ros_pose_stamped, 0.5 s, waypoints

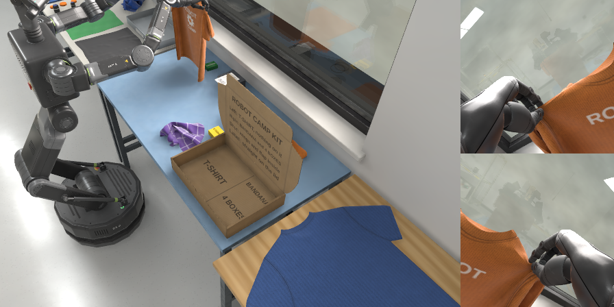R 759 -87 459, 55 0 -83, 83 0 55, 0, tips 15 48 121, 24 56 125, 3 56 125, -12 51 122, -28 53 109. L 758 173 459, 56 0 -83, -83 0 -56, 0, tips 17 -48 121, 21 -61 126, 4 -56 124, -12 -53 122, -28 -55 109. Base. Camera -168 -1655 1385, 39 56 -74, 82 -57 1
right_pose: {position: {x: 0.7585, y: -0.0870, z: 0.4593}, orientation: {x: 0.677, y: 0.677, z: 0.205, w: 0.204}}
right_gripper: {position: 0.0000}
right_thumb: {thumb_x: 0.0150, thumb_y: 0.0479, thumb_z: 0.1212}
right_index: {index_x: 0.0241, index_y: 0.0560, index_z: 0.1252}
right_middle: {middle_x: 0.0029, middle_y: 0.0562, middle_z: 0.1249}
right_ring: {ring_x: -0.0121, ring_y: 0.0511, ring_z: 0.1217}
right_little: {little_x: -0.0278, little_y: 0.0527, little_z: 0.1093}
left_pose: {position: {x: 0.7580, y: 0.1734, z: 0.4590}, orientation: {x: -0.677, y: 0.676, z: -0.206, w: 0.205}}
left_gripper: {position: 0.0000}
left_thumb: {thumb_x: 0.0166, thumb_y: -0.0475, thumb_z: 0.1206}
left_index: {index_x: 0.0214, index_y: -0.0609, index_z: 0.1261}
left_middle: {middle_x: 0.0037, middle_y: -0.0555, middle_z: 0.1239}
left_ring: {ring_x: -0.0122, ring_y: -0.0529, ring_z: 0.1217}
left_little: {little_x: -0.0276, little_y: -0.0547, little_z: 0.1094}
base: {forward: 0.0000, left: 0.0000, turn_left: 0.000}

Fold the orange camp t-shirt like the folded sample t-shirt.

right_pose: {position: {x: 0.7587, y: -0.0867, z: 0.4635}, orientation: {x: 0.676, y: 0.676, z: 0.208, w: 0.206}}
right_thumb: {thumb_x: 0.0191, thumb_y: 0.0706, thumb_z: 0.1086}
right_index: {index_x: 0.0199, index_y: 0.0395, index_z: 0.1176}
right_middle: {middle_x: 0.0040, middle_y: 0.0477, middle_z: 0.1208}
right_ring: {ring_x: -0.0121, ring_y: 0.0515, ring_z: 0.1217}
right_little: {little_x: -0.0277, little_y: 0.0527, little_z: 0.1093}
left_pose: {position: {x: 0.7582, y: 0.1734, z: 0.4630}, orientation: {x: -0.676, y: 0.676, z: -0.208, w: 0.208}}
left_thumb: {thumb_x: 0.0196, thumb_y: -0.0695, thumb_z: 0.1086}
left_index: {index_x: 0.0198, index_y: -0.0400, index_z: 0.1179}
left_middle: {middle_x: 0.0047, middle_y: -0.0485, middle_z: 0.1209}
left_ring: {ring_x: -0.0121, ring_y: -0.0519, ring_z: 0.1217}
left_little: {little_x: -0.0275, little_y: -0.0547, little_z: 0.1094}
base: {forward: 0.0001, left: 0.0000, turn_left: 0.000}
